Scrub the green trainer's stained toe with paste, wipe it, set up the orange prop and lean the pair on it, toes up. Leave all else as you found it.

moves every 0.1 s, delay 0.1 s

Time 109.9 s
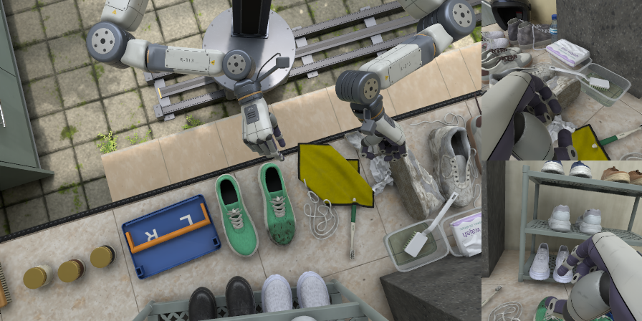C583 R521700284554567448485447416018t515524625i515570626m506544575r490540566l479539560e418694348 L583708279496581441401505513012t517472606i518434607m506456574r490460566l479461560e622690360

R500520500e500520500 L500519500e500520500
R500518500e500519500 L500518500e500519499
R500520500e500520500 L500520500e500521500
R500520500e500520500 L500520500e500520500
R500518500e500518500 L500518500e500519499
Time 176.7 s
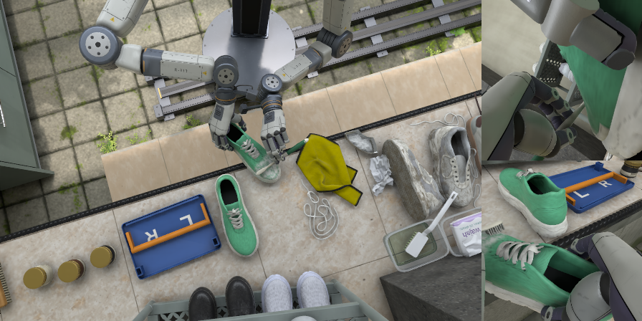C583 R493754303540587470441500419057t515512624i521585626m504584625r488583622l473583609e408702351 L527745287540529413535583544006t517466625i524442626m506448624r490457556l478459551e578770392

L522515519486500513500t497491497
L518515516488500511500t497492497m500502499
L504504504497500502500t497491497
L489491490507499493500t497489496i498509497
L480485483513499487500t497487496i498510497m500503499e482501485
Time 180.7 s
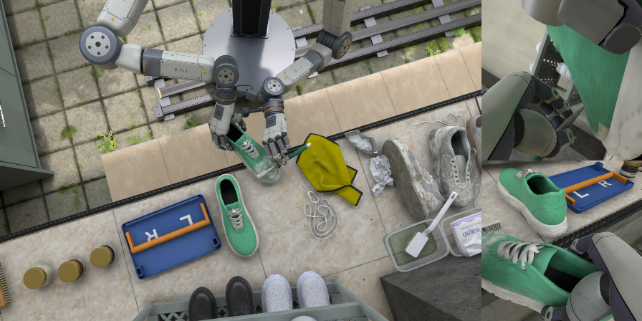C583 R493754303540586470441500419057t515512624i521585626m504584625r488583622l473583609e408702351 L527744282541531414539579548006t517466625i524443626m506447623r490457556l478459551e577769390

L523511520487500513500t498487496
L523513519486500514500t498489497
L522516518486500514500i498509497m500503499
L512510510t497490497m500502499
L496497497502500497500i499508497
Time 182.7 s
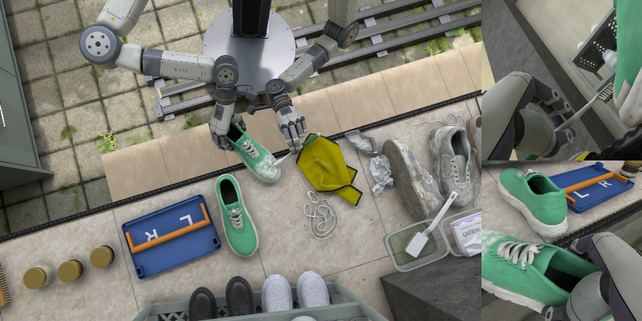C583 R493754303541586470441500419057t515512624i521585626m504584625r488583622l473583609e408702351 L539750293535514407503599517006t515466625i524444626m506446624r490457556l478459551e583771400

L502490491495497515500t501493498m500503499e485500486
L502489489498497512500t501495498i499502499m499503498e490498485
L501494494500499506500r500501501l501500501
Lt501493498i499503499
Lt502489497i499505498m500504498
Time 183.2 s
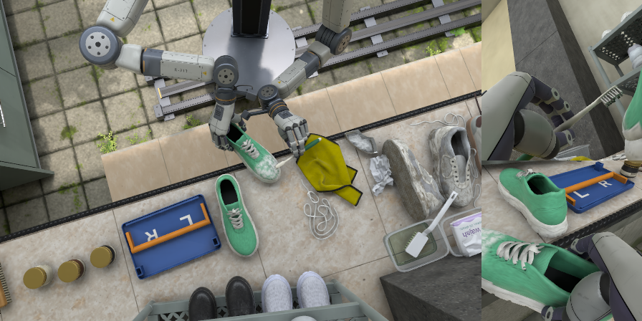C583 R493754303541586470441500419057t515512624i521585626m504584625r488583622l473583609e408702351 L539747290536514408482598508007t514467624i524445625m506446624r490457557l478459552e577770395

L500500500t502486496i499506498m500505498r500499499l500500499
L500500499501500499500
L497500497505500494500r500499498
L495501495510501489500m500506497
L494501494512501486500t502489497
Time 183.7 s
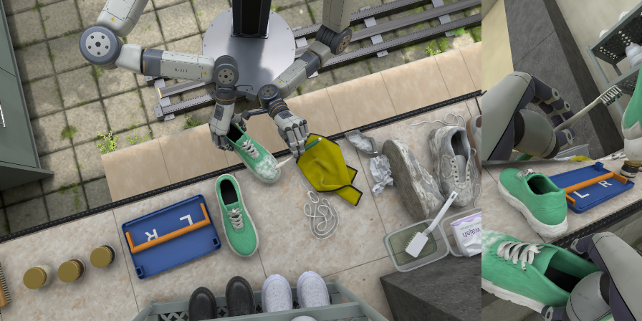C583 R493754303541586470441500419057t515512624i521585626m504584625r488583622l473583609e408702351 L539747289536516408485598511005t515466624i524444625m506446624r490457557l478459551e577770395

L495501494512501486500
L497501496510503486500m499505498
L499502499509505488500t502489497
L501502501508506489500t502490497i499505498
L499500500508505489500t501490497m500503498
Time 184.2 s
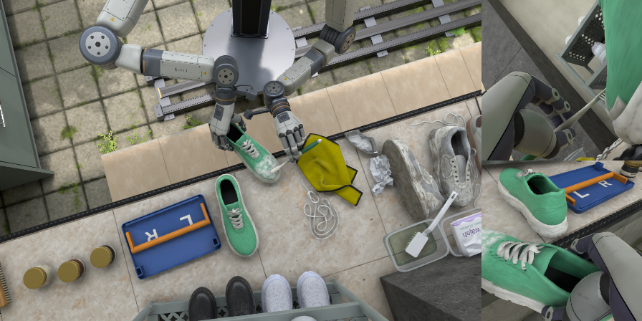C583 R493754303541586470441500419057t515512624i521585626m504584625r488583622l473583609e408702351 L537748287537525411509595530006t516466624i524444626m505447623r490457556l478459551e581770396

L491495493510503487500
L482491485512502486500t499488497i498508498
L477490480513501485500t499486496i498509497m500503499
L479493482512500486500t499485495i498510496
L496499496503500496500t498487496i498509497
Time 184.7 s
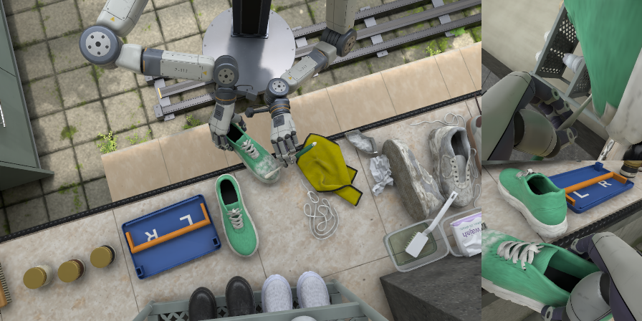C583 R493754303540587470441500419057t515512624i521585626m504584625r488583622l473583609e408702351 L531745282539533414532583546006t517466625i524443626m506448623r490457556l478459551e580769391

L513505511494500508500t498489496i499508497e512502513
L523510519488500514500t498490497m500503499
L523512519487500515500t498491497i499508497m500502499
L523516518487500514500
L519515515488500512500t497491497
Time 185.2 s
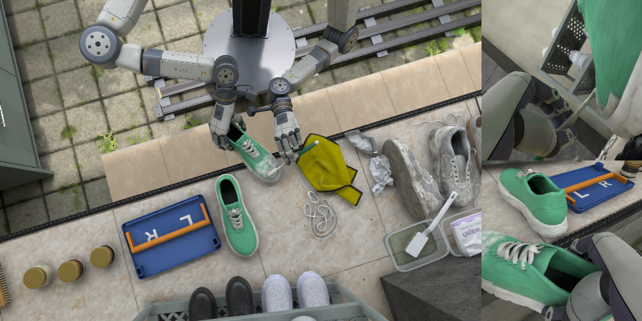C583 R493754303541587470441500419057t515512624i521585626m504584625r488583622l473583609e408702351 L536748286536529411523589539006t518466625i524443626m506448623r490457556l478459551e583769396

L504504504497500503500t497490497
L488491490507500492500
L479485483513500486500t497488496
L478487482513500485500i498508497
L477490481513500485500
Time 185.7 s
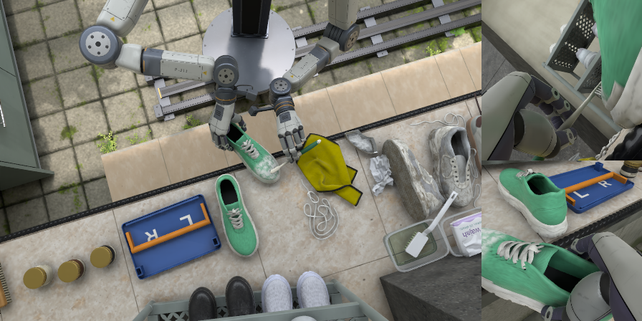C583 R493754303540587470441500419057t515512624i521585626m504584625r488583622l473583609e408702351 L536748286536529411523589539006t517467625i524443626m506448623r490457556l478459551e583770396

L480494482512500487500
L495499496503500496500t497488496m500503499
L513504511494500507500i499509497
L523509519488501513500t498487496e522504523
L524512519487500515500m500503498e523502522
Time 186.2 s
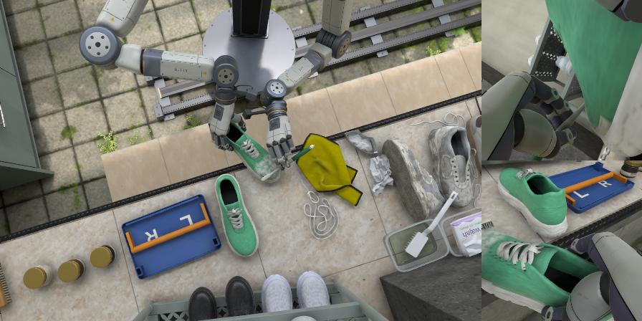C583 R493754303540587470441500419057t515512624i521585626m504585625r488583622l473583609e408702351 L531746282540533415532582547006t517466624i524443626m506447623r490457556l478459551e577770392

L523516518487500515500
L520516517487500514500t496489496i498509497
L513511511488499513500
L505503505490497512500
L500498500492496512500
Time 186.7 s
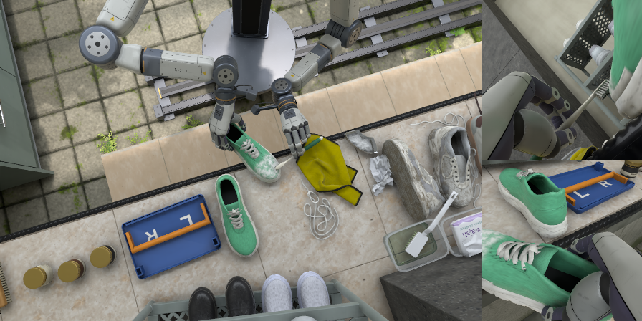C583 R493754303541587470441500419057t515512624i521585626m504585625r488583622l473583609e408702351 L541751290533522408509596526006t517466624i524443626m506448623r490457556l478459551e586770401

L499498500493496512500t498486496
L500497499493496512500m500504498
L500496497494497513500t501486496m500505498
L501493493499498513500
L502491490504499512500t501490497i499505498m499505498l500499500e491499491
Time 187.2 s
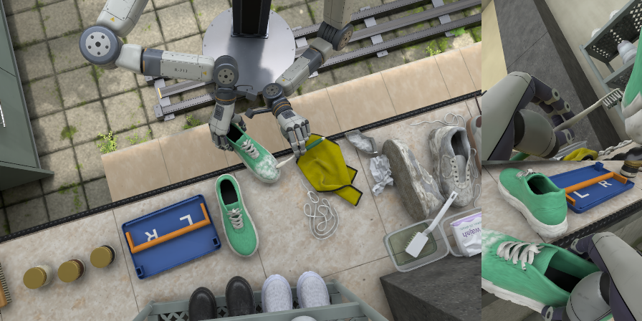C583 R493754303540586470441500419057t515512624i521585626m504585625r488583622l473583609e408702351 L541750290534517408486598513005t514466624i524445625m506446624r490457556l478459551e578771399

L502493492t501492498i499504499m499504499
Lt501493498i499503499
Lm500504498
L500500500500500501500t501493498l501501500
Rm501492499r500495498 Lt501494498m500503498r500500501l501501501
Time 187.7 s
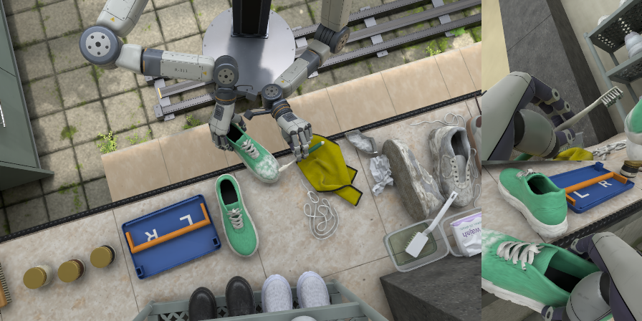C583 R493754303540586470441500419057t515512624i521585626m504585625r488583622l473583609e408702351 L542748287533524409475596516006t514466625i524445626m506446624r490457556l478458551e576771396

hold
L499500499502500496500t501493498
L496501498505500490500t501491498
L494501496508500486500t502489497i499505498m500504498
L493502495509500485500r500500499l500499499
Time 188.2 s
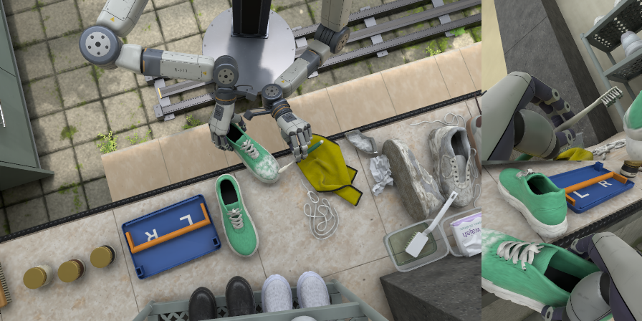C583 R493754303541586470441500419057t515512624i521585626m504585625r487583621l473583609e408702351 L541748287534525409480596519006t515467624i524445625m506446624r490457557l478459552e576771396

L495502496509502486500
L498501499509505487500t501490497
L501501500510507489500
L502501500510508489500
L496499496510507488500
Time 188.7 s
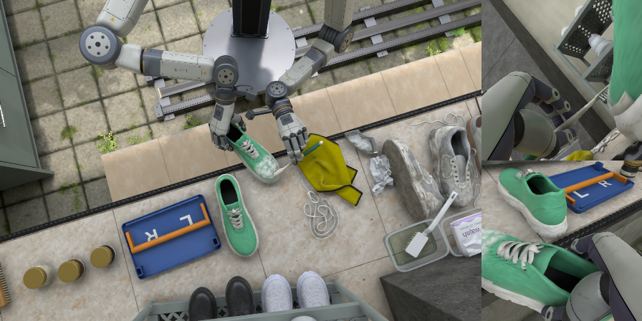C583 R493754303541586470441500419057t515512624i521585626m504585625r487583621l473583609e408702351 L539749285536531412505593536006t516466624i524444626m506447623r490457556l478458551e580770396

L488494490511504486500t499489497i498507498
L481490485511501485500t499487496i498509497
L478491483510500484500t498486496
L486496490
Rt499528495 L503502503499501503500t498487496
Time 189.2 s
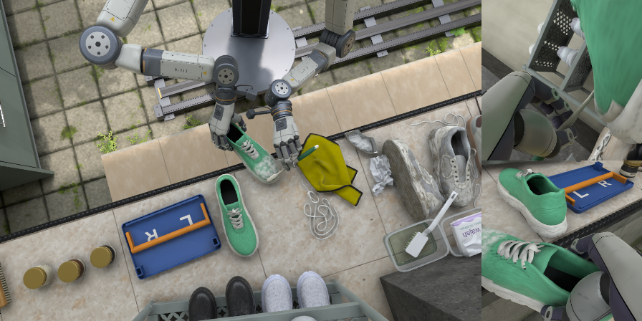C583 R493754303540586470441500420057t516512624i521585626m504585625r487582621l473583609e408702351 L533746280540538417529581551006t518466625i524443626m506448623r490457556l478458551e579768389

L517507513493500512500t498488496i498509497e515504518
L522510517491500515500t497489497i498508497
L521513516490500515500t497490497m500502500
L520515516490500514500
L511509509t497491497
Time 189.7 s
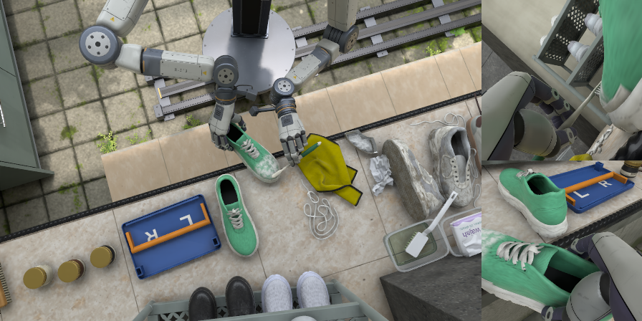C583 R493754303541586470441500419057t515512624i521585626m504585625r487583621l473583609e408702351 L539749285533536413515589542006t518466625i524443626m506448623r490457556l478458551e584770397

L497497497502500497500i499507497m500501499
L485488487508499489500t497492497
L480487484510500485500i499506498
L479489484510501484500t497489497i499507498
L479491484510501484500t498485495i499509497m499503498
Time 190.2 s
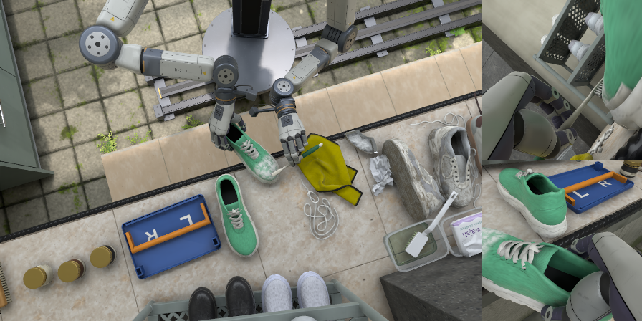C583 R493754303541586470441500420057t516512625i521585626m504585625r487583621l473583609e408702351 L537748283536537414520587545006t517467625i524443625m506448623r490457556l478458551e581770395

L488496491t498484494i498510496m499504498
L504503503498500503500t498485495
L517508513493500512500
L522510516491500515500t498485495i498511496
L522513516490500515500t497484495i499512496m500505498
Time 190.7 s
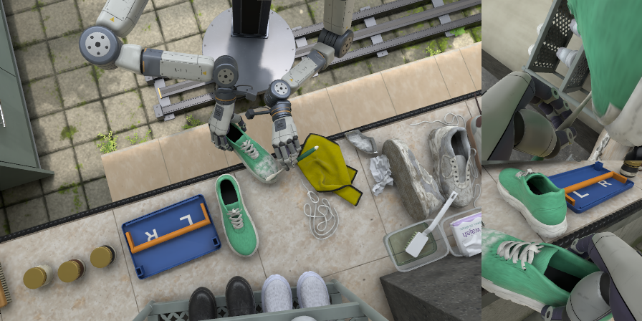C583 R493754303541586470441500419057t515512625i521585626m504585625r487583621l473583609e408702351 L534747282537538415525584549005t517465624i523443626m506447623r490457556l478458551e579770393

L520515516490500515500
L515512513490499514500
L507505506491496513500t497485495i498510496m500503498
L502500501491495513500t497487496i498509497m500503499
L499497500491494513500t497489496i498507497m500502499
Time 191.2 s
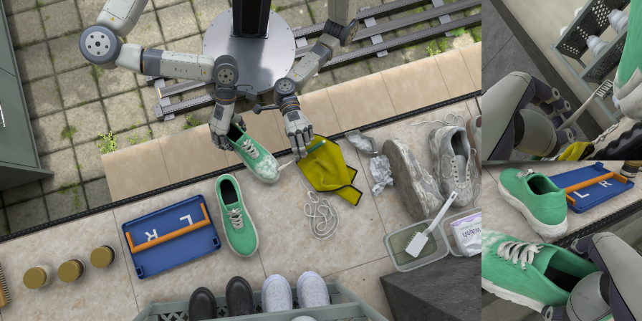C583 R493754303541586470441500419057t515512625i521585626m504585625r487583621l473583609e408702351 L542752288530531410501595533005t516466625i525444626m506447623r490457556l478458551e583771402

L499495502491494512500t498490497i498506498
L497492503491495510500t499491497i498505498e489500492
L495487506491496507500t501490497i499504499m499505498e498497487
L493482510491497503500t501494498i499503499m500504498e501496488
L492477513490497500500t501493498
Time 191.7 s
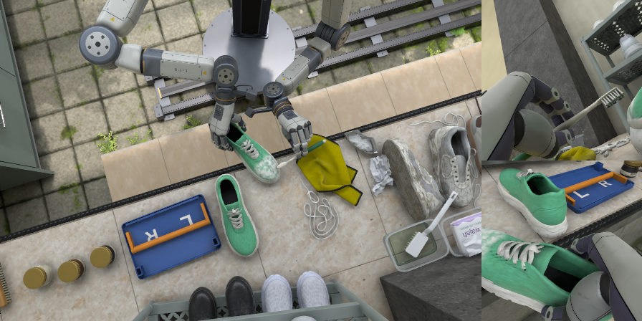C583 R493754303541586470441500419057t515512625i521585626m504585625r487583621l473583609e408702351 L541748289533522408480597516006t514466624i524445625m506446624r490457556l478458551e577772399

L491476513490497499500
L492481510492498499500t501491498i499504499
Rt499528494m500491499r501495500 L496490505
Lm499504498
hold
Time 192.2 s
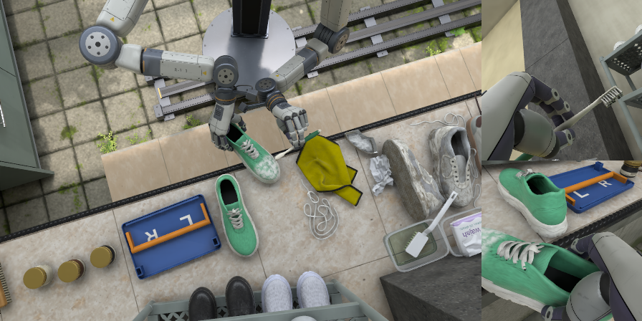C583 R493754303541586470441500419057t515512625i521585626m504585625r487583621l473583609e408702351 L538738295537509407480598501006t515466625i524445626m507446624r490457556l478458551e576771396

hold
L516496512t501493498i500503499m500503499
L532491524t501494498r500500501l501501501
L542489528500499498500
L543490526501498496500
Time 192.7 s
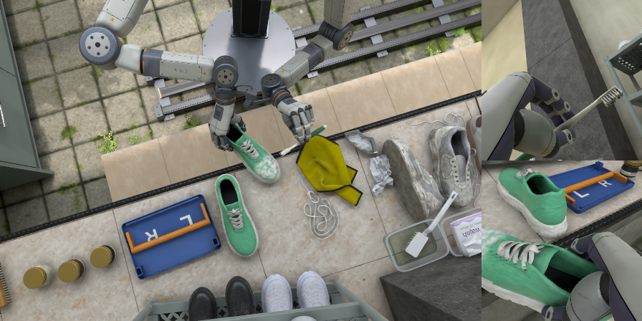C583 R493754303541586470441500419057t515513624i521585626m504585625r488583621l473583609e408702351 L544736299537509407480598501006t515466625i524445626m506446624r490457556l478458551e582771401

L544494519503496492500t501492498
L544496513504494489500t502490497i499504498m500504498
L543498507505492487500t502489497i498505498m499505498r500500499
L541499505506492485500l500499499
L539500503506492485500e534481511
